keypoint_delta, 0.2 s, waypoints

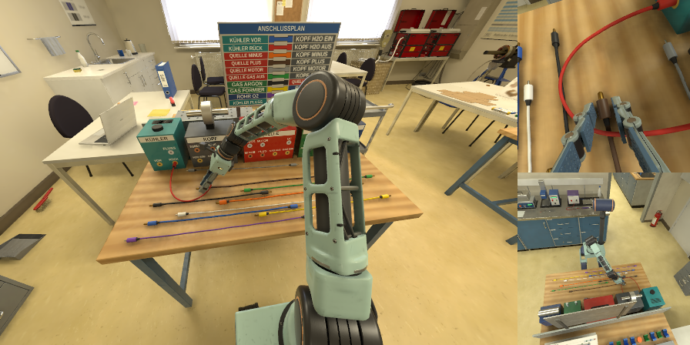R -231 522 512, -57 82 -7, -13 0 99, 28. Base. Head -9 41. Camera 547, 0 66 75, 100 0 0

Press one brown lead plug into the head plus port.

R501500500 E501500
